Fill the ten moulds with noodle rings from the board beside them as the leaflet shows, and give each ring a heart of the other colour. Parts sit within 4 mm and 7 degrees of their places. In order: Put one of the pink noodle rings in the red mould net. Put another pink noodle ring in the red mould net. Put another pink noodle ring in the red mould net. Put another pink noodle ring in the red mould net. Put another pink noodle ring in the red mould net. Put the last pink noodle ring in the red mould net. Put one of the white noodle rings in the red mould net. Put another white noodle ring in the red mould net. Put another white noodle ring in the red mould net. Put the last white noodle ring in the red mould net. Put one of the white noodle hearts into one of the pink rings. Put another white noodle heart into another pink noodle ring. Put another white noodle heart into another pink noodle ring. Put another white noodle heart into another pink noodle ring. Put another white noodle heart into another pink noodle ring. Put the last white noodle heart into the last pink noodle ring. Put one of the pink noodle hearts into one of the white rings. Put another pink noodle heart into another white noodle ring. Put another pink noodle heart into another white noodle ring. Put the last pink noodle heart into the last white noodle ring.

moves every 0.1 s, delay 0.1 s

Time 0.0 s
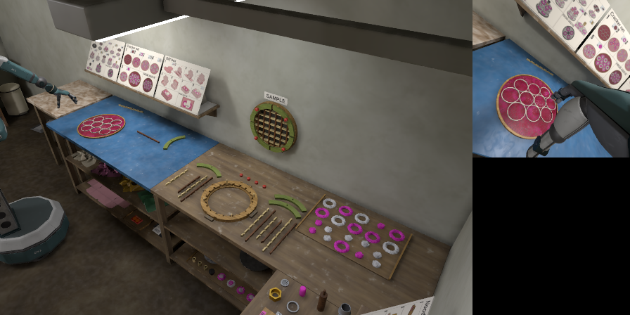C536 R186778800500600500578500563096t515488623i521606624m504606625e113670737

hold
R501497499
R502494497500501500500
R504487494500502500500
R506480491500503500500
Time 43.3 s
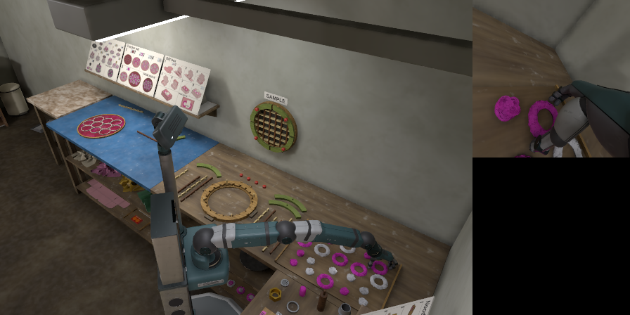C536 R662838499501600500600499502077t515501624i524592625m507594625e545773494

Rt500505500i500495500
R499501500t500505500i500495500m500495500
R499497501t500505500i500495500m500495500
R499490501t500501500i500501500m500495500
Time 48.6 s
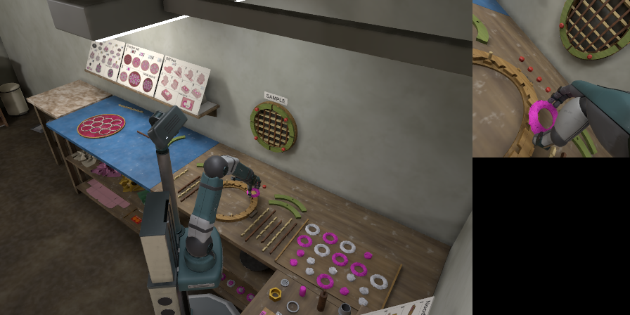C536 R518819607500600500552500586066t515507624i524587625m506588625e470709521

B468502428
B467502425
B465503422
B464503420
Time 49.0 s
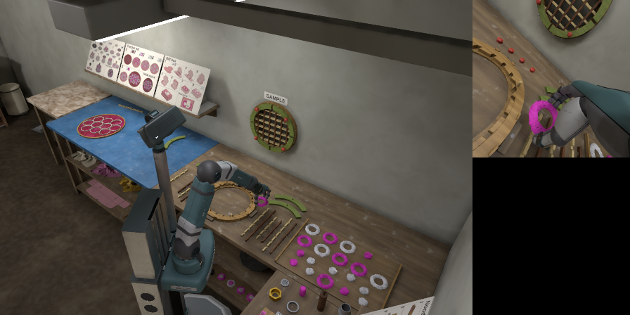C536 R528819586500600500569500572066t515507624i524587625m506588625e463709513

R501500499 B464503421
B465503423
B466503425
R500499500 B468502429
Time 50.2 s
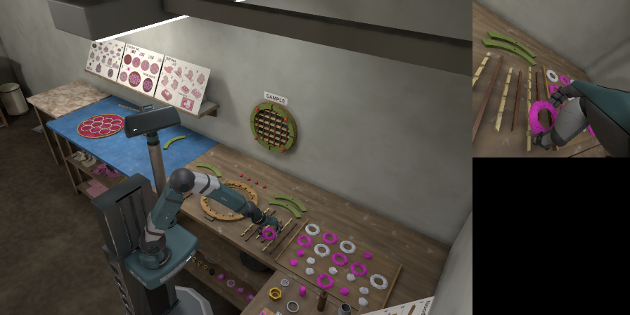C536 R532819533500600500596500527066t515507624i524587625m506588625e440709504

B497501499
B493501500
B488501501
B483501502
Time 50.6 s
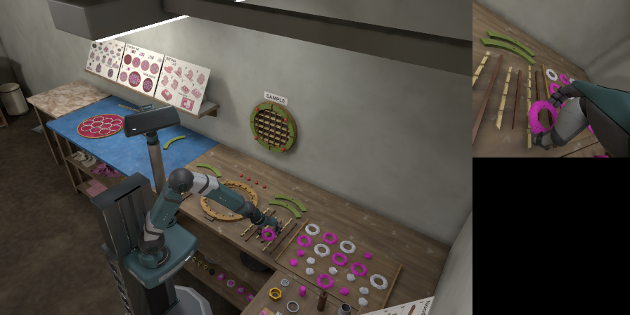C536 R531819534500600500597500526066t515507624i524587625m506588625e438709505

B479501504
B475500505
B470500506
B466500505
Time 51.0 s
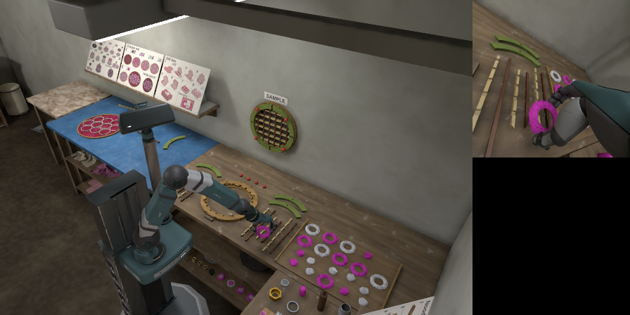C536 R523819540500600500596500526066t515507624i524587625m506588625e430709512

B461500506
B457500507
B454500506
B451500506
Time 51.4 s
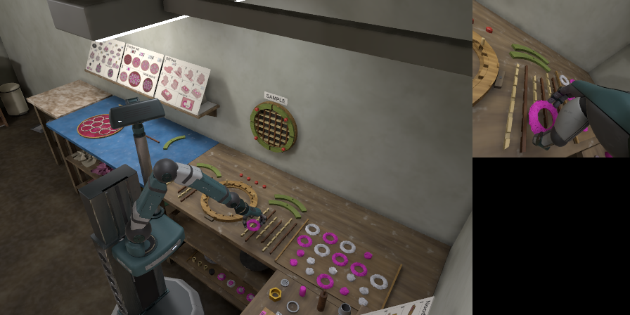C536 R508819554500600500596500527066t515507624i524587625m506588625e416709525

B447499507
B443499508
B440499506
B438499505
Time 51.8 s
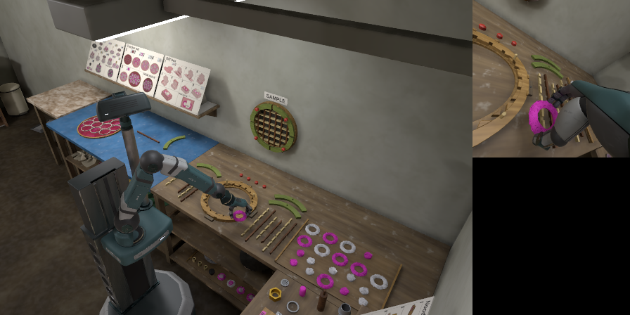C536 R491819570500600500596500528066t515507624i524587625m506588625e397709541

B436499505
B433499504
B431499504
B429499504
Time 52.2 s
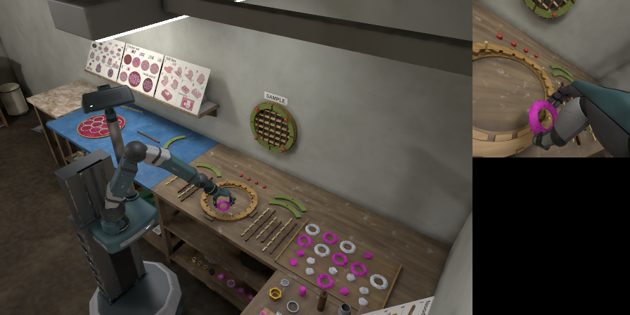C536 R465819592500600500595500530066t515507624i524587625m506588625e375709560

B428499503
B427499503
Rt500511500 B426500503
B424500503
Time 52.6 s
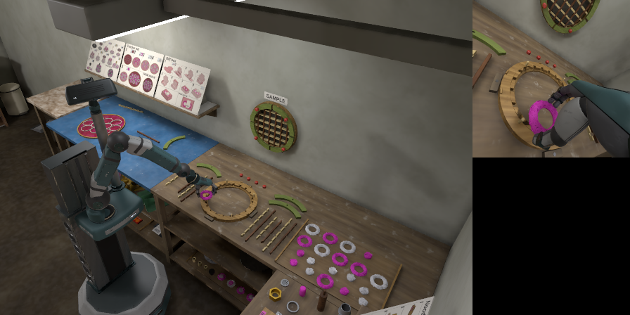C536 R443819611500600500595500531066t515507624i524587625m506588625e349709580

B424499504
B424499505
B425500503
B426500503
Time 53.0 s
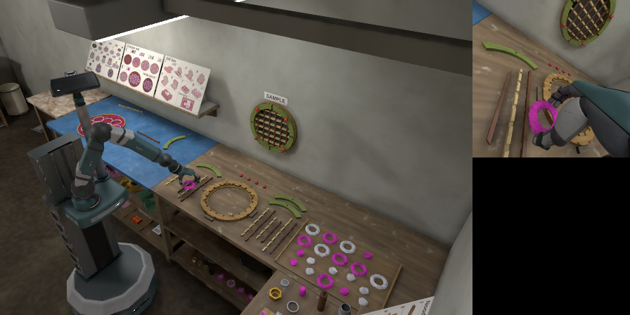C536 R416819633500600500595500532066t515507624i524587625m506588625e323709600

B427500505
B427499505
B428499504
B430500503
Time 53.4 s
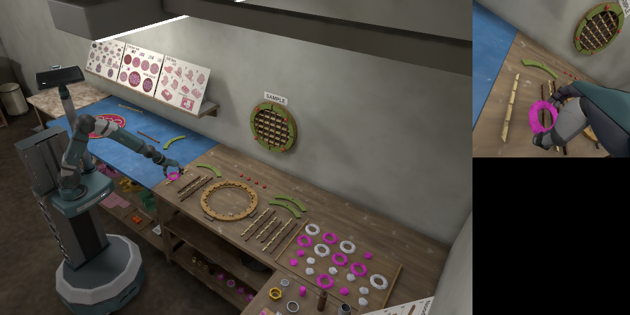C536 R390819654500600500594500534066t515507624i524587625m506588625e298709620

B432500502
B435500504
B437500505
B439500504
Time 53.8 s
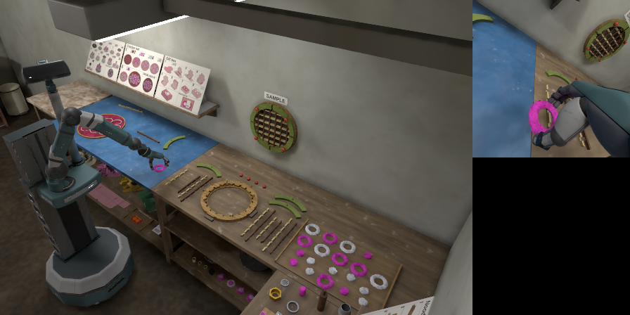C536 R363819674500600500594500534066t515507624i524587625m506588625e274709637

B442500504
B446500504
B449500504
B452500503
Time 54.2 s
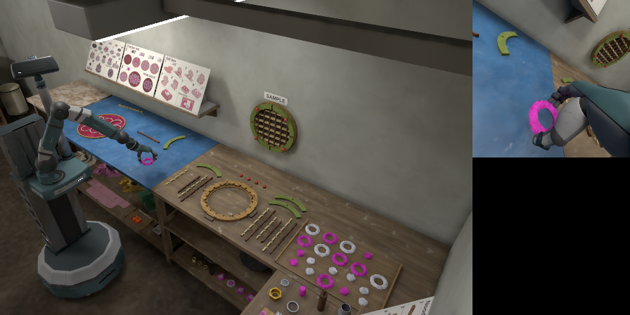C536 R345819688500600500594500535066t515507624i524587625m506588625e254709652

B456500503
B460500502
B464500502
B468500502
